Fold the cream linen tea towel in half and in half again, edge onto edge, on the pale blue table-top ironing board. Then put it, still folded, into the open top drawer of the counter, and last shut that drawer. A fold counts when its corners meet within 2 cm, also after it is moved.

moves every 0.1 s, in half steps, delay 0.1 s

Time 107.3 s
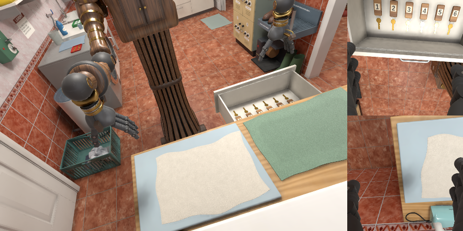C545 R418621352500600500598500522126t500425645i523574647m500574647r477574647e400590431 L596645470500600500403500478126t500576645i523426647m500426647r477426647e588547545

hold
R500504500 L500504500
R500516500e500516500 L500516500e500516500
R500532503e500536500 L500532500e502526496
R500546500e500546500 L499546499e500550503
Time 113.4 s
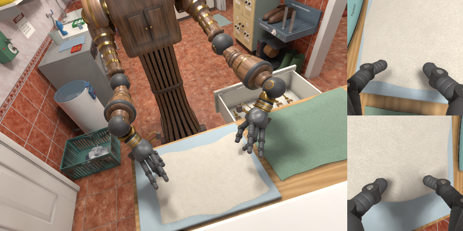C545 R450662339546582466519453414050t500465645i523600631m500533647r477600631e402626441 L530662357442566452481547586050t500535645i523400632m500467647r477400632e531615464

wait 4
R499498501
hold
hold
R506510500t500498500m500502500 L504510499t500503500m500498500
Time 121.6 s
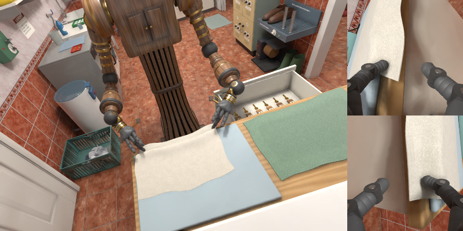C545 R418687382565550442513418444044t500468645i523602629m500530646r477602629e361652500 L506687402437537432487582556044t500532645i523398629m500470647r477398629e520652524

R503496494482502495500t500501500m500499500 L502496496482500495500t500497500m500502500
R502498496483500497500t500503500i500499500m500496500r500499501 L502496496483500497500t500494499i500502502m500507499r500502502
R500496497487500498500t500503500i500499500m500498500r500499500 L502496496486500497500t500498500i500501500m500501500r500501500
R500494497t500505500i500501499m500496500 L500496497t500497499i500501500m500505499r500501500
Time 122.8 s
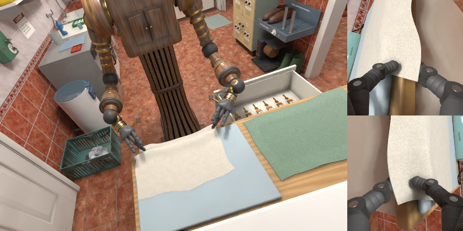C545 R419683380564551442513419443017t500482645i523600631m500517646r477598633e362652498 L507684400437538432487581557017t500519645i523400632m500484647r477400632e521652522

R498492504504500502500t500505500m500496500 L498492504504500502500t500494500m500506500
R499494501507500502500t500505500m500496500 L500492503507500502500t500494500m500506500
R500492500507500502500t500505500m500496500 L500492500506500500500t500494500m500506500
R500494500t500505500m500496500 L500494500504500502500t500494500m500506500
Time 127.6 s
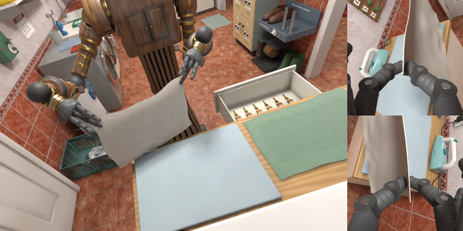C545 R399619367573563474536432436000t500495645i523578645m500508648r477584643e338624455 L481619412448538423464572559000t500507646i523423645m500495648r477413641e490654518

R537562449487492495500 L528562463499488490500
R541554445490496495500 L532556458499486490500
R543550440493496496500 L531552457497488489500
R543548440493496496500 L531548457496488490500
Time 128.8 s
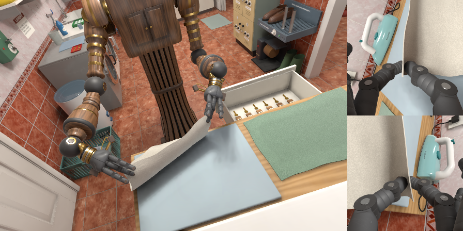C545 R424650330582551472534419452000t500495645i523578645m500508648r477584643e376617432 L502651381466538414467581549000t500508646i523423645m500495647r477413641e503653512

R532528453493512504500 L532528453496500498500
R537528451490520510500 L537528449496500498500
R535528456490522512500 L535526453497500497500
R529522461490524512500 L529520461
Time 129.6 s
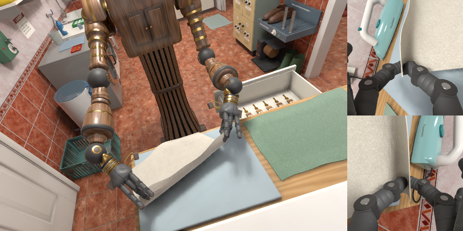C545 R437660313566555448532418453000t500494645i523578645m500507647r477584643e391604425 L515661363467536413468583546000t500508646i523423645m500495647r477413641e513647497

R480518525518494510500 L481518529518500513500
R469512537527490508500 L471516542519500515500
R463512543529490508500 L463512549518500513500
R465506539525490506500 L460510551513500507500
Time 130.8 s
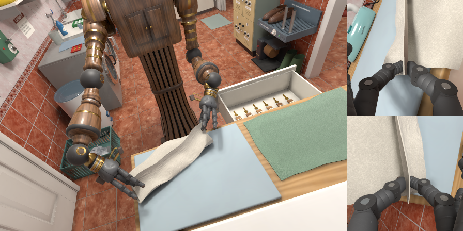C545 R420668332562577485548447430000t500495645i523578645m500508648r477584643e383602423 L493669390464544417461574556000t500507646i523423645m500495648r477413641e494654521

L493502513
hold
hold
L504500502
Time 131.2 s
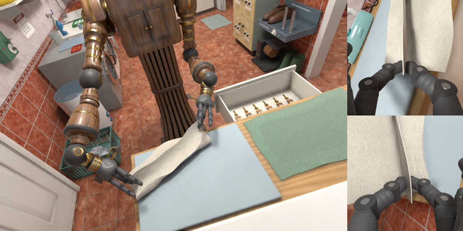C545 R418668333562578488549450429000t500495645i523578645m500508648r477584643e382602423 L490670393465543417462575555000t500507646i523423645m500495648r477413641e490654525

R497496500500500500500
hold
R497498497
hold
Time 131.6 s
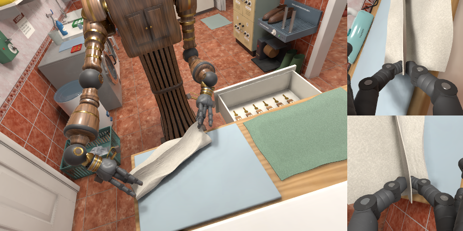C545 R418668334562578489550450429000t500495645i523578645m500508648r477584643e382602423 L490670393465543417462575555000t500507646i523423645m500495648r477413641e491654525

hold
R490502504492500494500 L500504497
R480506511485500487500 L499508493500502500500
R467514523477498478500 L493514487
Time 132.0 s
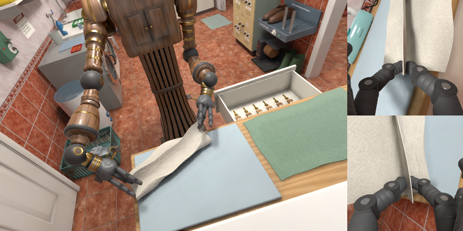C545 R417669334564576487549446431000t500495645i523578645m500508648r477584643e381605425 L490671393464543417462575555000t500507646i523423645m500495648r477413641e490654524

R461516529470498471500 L491518484501502501500
R464520532477498475500 L489522491500504503500
R474518528485498484500 L489520503
R485516519492500491500 L491518508499504501500
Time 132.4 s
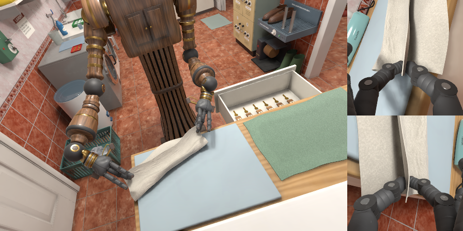C545 R409673341576560476539427443000t500495645i523578645m500508648r477584643e368625440 L487676391462543418463574556000t500507646i523423645m500495648r477413641e490654522

R491512514 L493512510
R496506507499500499500 L496506507499502501500
R497502503
hold
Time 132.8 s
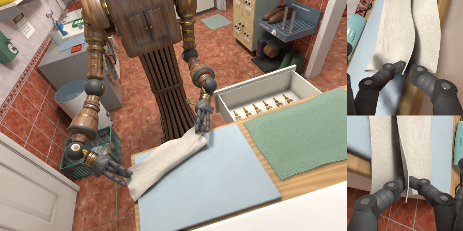C545 R408674342577558474537426444000t500495645i523578645m500508648r477584643e367627442 L486677392460541418463574556000t500507646i523423645m500495648r477413641e490654524

hold
hold
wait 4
R501496501r500503498 L500496500m500520490
R503494503t500508496i500505497m500485493r500507496 L497492500t500489495i500494497m500516492r500497498
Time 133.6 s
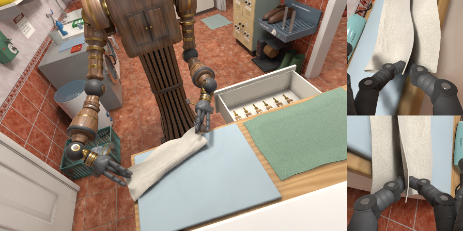C545 R408674342577558474537426444000t500495645i523578645m500508648r477584643e366627442 L486677392460542418463574556000t500507646i523423645m500495648r477413641e490654524

R500492506t500496499i500514492m500498497r500514490 L496490501t500501498i500486493m500501497r500490493
R497490508t500496500i500519489m500500499r500520485 L494490505501500501500t500501499i500481489m500499499r500490492
R494490508t500487500i500517489m500508499r500516488 L493490510501502501500t500510499m500490499
R490490512t500477500i500513490m500518499 L491490514499504501500t500520499i500487490m500481498r500496496
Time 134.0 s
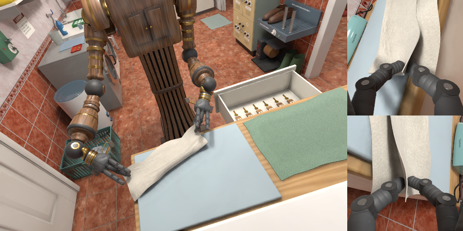C545 R408673344577558474537426444001t500491645i523593637m500510647r477596635e366628443 L485675393460542419463574556000t500509645i523408638m500491647r477405636e489654524

R475492521i500506495m500518499 L488494519496506504500t500522499i500491493m500479498
R462494527500502497500t500498500i500507494m500501500 L485496528496506504500t500503500m500498500r500494495
R455502531510514488500t500498500i500504496m500502500 L488500536497504500500t500503500m500498501
R457508530522530477500t500492500m500508500 L496502542500506494500t500508500m500493501r500495496
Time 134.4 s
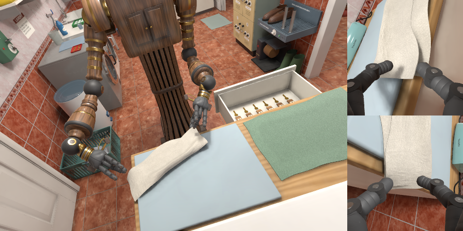C545 R402671348578557473535426443029t500475645i523601630m500522647r477602629e360631448 L483675398456539419463574556029t500524645i523397629m500477646r477405636e488654527

R464514526535548464500t500484500i500501499m500516500 L509504544499512496500t500518500m500481500
R472518523544560456500i500501499m500514500 L517508544496522498500t500520500m500480500r500496497
R478520521547566453500 L523512544494528500500r500496497
R480518519545566452500 L523508542491528503500r500496497
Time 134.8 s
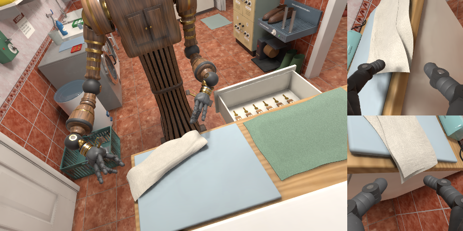C545 R394675353579545457489442419054t500464645i523603629m500535647r477603629e351636461 L484676408447539424472576558059t500539645i523397629m500461647r477402633e494655535

R481518518548560449500 L520506539493526504500r500496496
R490518515552554445500 L516506532494522503500
R505516509557540441500 L509504516497512500500
R518514505558528434500 L503502503500504500500
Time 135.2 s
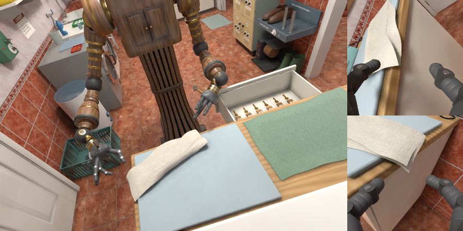C545 R391678357571535439439490422058t500461645i523602629m500537647r477603629e346641475 L488677416434534433481579559069t500544645i523397629m500457647r477398630e508654538

R523512501558524431500 L499500499
R521512502558522431500
R523510503558522431500
R523510503560522432500
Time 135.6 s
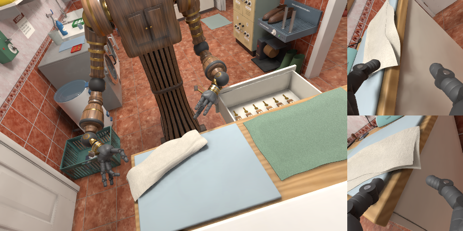C545 R396681357576523439438555444058t500461645i523602629m500537647r477603629e351643475 L488678415434535434482579559069t500544645i523397629m500457647r477397629e509654538

R523512503560522432500
R524512499556522434500
R527510485545518446500
R528506468529510464500
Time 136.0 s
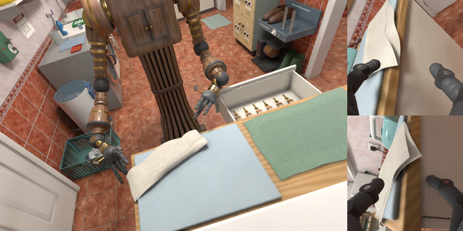C545 R401683357574512434471595485058t500461645i523602629m500537647r477603629e356646475 L488678416434535434482579559069t500544645i523397629m500457647r477397629e509654538

R528502454516504482500
R528500448506502495500
R521498455
R515500469
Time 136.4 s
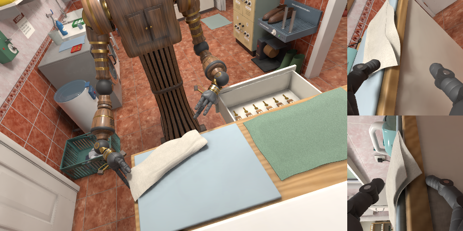C545 R407684347574510433484599496059t500461645i523602629m500537647r477603629e365644466 L488678415434535434482579559069t500544645i523397629m500457647r477397629e509654538

R507498485500500500500
hold
hold
hold
R501500501498500504500t500501500m500499500
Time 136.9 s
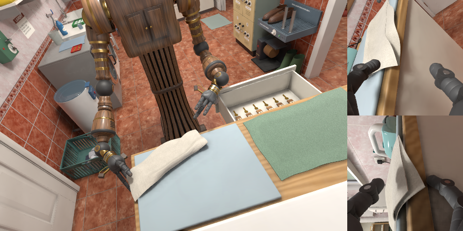C545 R409684344574510433484599496060t500461645i523602629m500539647r477603629e367641460 L488678416434535434482579559069t500544645i523397629m500457647r477397629e509654538

R501502501497500508500t500504499i500499501m500494499r500499501
R501502501498500507500t500509499i500495504m500486498r500496503
R501504501500500506500t500510498i500494505m500485497r500494505
R501504501498500504500t500512498i500494505m500481496r500494505
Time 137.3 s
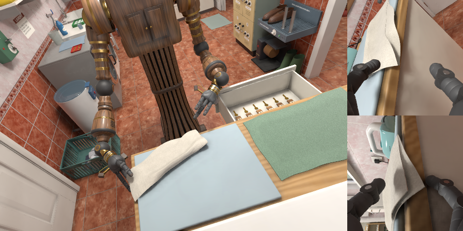C545 R409684344573512433479598495054t500464645i523601630m500536646r477602630e367642461 L488678415434535434482579559069t500544645i523397629m500457647r477397629e509654538

R501500501498500504500t500507498i500494505m500486497r500494505
R501500501498500507500t500511498i500494505m500482496r500494505
R503500503498500507500t500506500i500493505m500489499r500493505
R504500502498500507500t500507499i500493504m500488498
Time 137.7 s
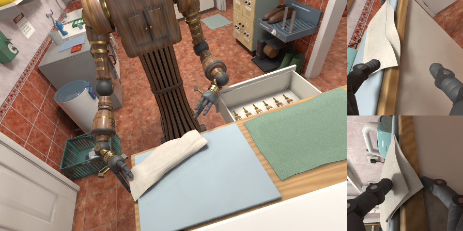C545 R408686344572515433475597494034t500474643i523594636m500526644r477595636e367642462 L488678415434535434482578559069t500544645i523397629m500457647r477397629e509654538

R504498502498500507500t500505500i500495503r500497502
R504496502498500507500t500509498i500494503m500485496r500497502
R504494502497500506500t500506499i500493504m500488497r500496502
R504492502497500506500t500510498m500481495r500497502
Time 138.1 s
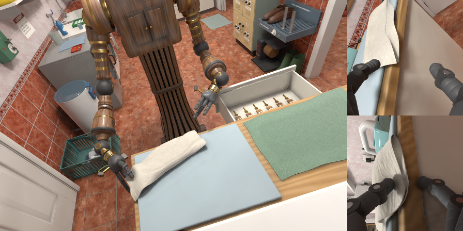C545 R408686344571518432469595493030t500477643i523587640m500525645r477590639e367643463 L488677416434535434482579559069t500544645i523397629m500457647r477397629e509654538

R504490502498500507500t500507498i500493503m500483495r500496502 L501498501
R504488502498498510500t500509497m500479493r500496502
R504488502495498513500t500507498i500495502m500480494
R504486502494500514500t500508498i500498501m500477493r500496502
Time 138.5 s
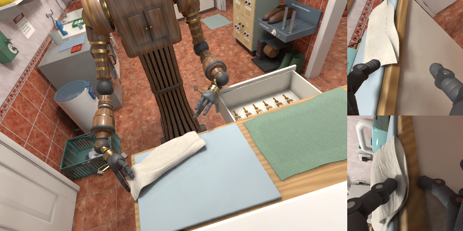C545 R409685344570522432464593492028t500480643i523579644m500526647r477584642e366643464 L488677415434535434482578559069t500544645i523397629m500457647r477397629e509654538

R504484502494500514500t500506499i500498501m500480494r500496502
R504486502t500507498m500479493
R507490502500500500500t500508498i500500501m500481493
R506490500502500496500t500507498i500501500m500482493
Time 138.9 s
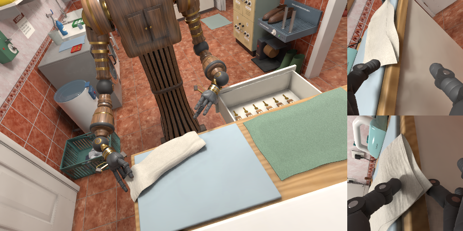C545 R408683344568526431456589490013t500486641i523577645m500517644r477580644e365644466 L488677416434535434482579559069t500544645i523397629m500457647r477397629e509654538

R507490502500498494500t500506499m500482494r500499500
R508488503499498501500t500505499
R508486503498498507500m500484494r500499500
Rt500505499m500483494r500499500
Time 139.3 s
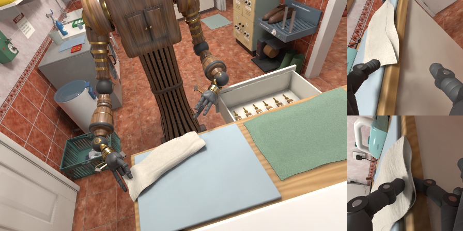C545 R408682344568526431456589490003t500492641i523577646m500512644r477579645e365644467 L488677415434535434482578559069t500544645i523397629m500457647r477397629e509654538

Rm500483493
R510496502499500499500t500505499
Rt500506498m500482492
R510490502
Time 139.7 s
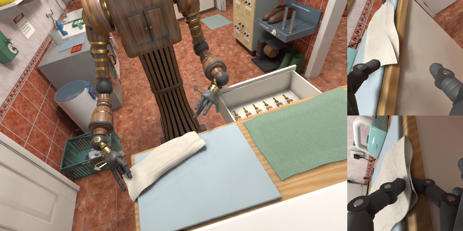C545 R408681344567527431453588489001t500493641i523577646m500511644r477577645e364644467 L488677415434535434482579559069t500544645i523397629m500457647r477397629e509654538

R510484502
R503480500t500504499m500485494
R494480500t500501500i500499500m500491497r500499500
R490478498t500500501m500493498
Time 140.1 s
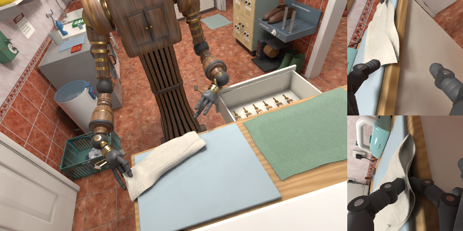C545 R409678344567527431454588489000t500493642i523577646m500510645r477577645e364644468 L488677416434535434482579559069t500544645i523397629m500457647r477397629e509654538

R492478500
R497486500t500501500i500501500r500501500
R500494500m500493497
Rt500503499
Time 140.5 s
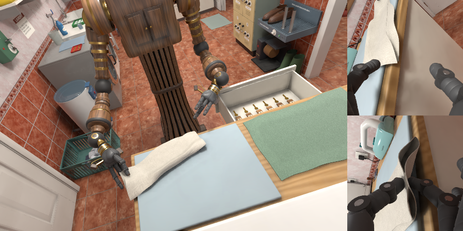C545 R407674344567527431454588489001t500491643i523577645m500510645r477577645e362644468 L488677416434535434482579559069t500544645i523397629m500457647r477397629e509654538

hold
hold
hold
R503496494500498503500
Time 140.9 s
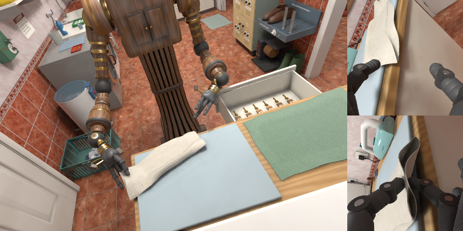C545 R407674344568527431454588489001t500491643i523578646m500510645r477578645e362644468 L488677416434535434482579559069t500544645i523397629m500457647r477397629e509654538

R505494485501496507500
R511490473501494510500
R512488469501492513500
R511488473501494510500
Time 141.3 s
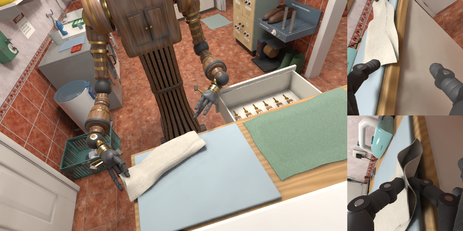C545 R409673340568530433451586488001t500491643i523578646m500510645r477578645e364642464 L488677416434535433482579559069t500544645i523397629m500457647r477397629e509654538

R508490482501496507500
R505494490
hold
hold
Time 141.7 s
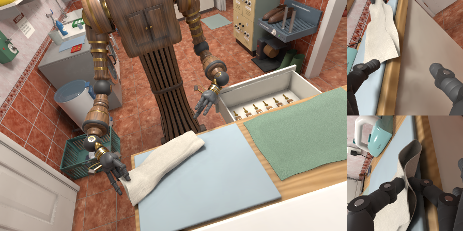C545 R410671336569534436446583487001t500491643i523578646m500510645r477578645e366640458 L488677416434535434482579559069t500544645i523397629m500457647r477397629e509654538

hold
R513488507496498504500 L494500500
R525476515493498507500 L487500498
R539464524488498511500 L482498495499502499500
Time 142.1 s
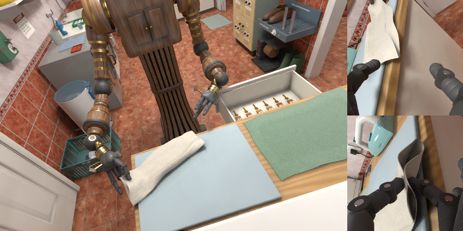C545 R412670337568534436445582485001t500491643i523578646m500510645r477578645e366640459 L487678415434535434482579559069t500544645i523397629m500457647r477397629e508654538

R550454530483496516500 L479498495
R556452533475494523500 L483500497
R558452536471490527500m500492497 L492500500
R560454537467486534500
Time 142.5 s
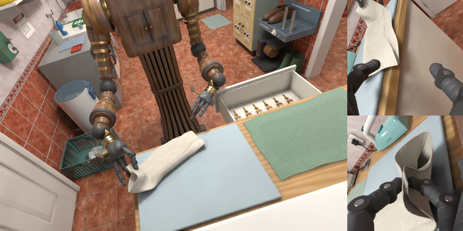C545 R423661343565535433434569471001t500491643i523578646m500510645r477579645e370645466 L483678414433535434483579559069t500544645i523397629m500457647r477397629e504655537

R561458538462484539500m500493497
R560468540459482541500t500504499m500490496
R558478544456480547500t500506498m500488495
R560484546453478550500t500507497m500486494
